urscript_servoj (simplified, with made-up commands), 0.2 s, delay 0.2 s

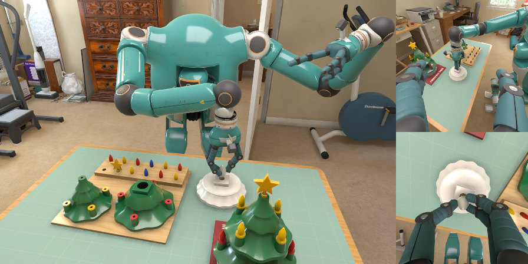R joints 94 21 -53 79 66 -103 154, 511 48 89, -1 1 -100, 12 -99 -2, 12, tips 0 -15 145, 12 14 146, -12 14 147. L joints 43 62 34 107 -56 95 -127, 428 290 365, 19 -89 -40, -98 -19 -4, 126, tips 0 75 145, 12 -74 147, -12 -74 147. Torso joints 386. Base. Camera 1129 -82 553, -87 8 -48, 8 100 1
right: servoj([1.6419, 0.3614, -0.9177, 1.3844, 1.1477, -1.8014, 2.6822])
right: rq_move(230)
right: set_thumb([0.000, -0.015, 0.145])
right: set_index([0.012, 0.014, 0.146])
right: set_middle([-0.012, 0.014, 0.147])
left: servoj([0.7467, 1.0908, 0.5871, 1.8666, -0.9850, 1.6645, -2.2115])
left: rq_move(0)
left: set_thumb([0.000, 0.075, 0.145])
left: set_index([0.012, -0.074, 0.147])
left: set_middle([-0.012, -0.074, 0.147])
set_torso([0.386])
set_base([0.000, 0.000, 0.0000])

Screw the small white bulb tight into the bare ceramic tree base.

right: servoj([1.6508, 0.3645, -0.9323, 1.3848, 1.1515, -1.7932, 2.5752])
right: rq_move(214)
right: set_thumb([0.000, -0.020, 0.145])
right: set_index([0.012, 0.019, 0.146])
right: set_middle([-0.012, 0.019, 0.147])
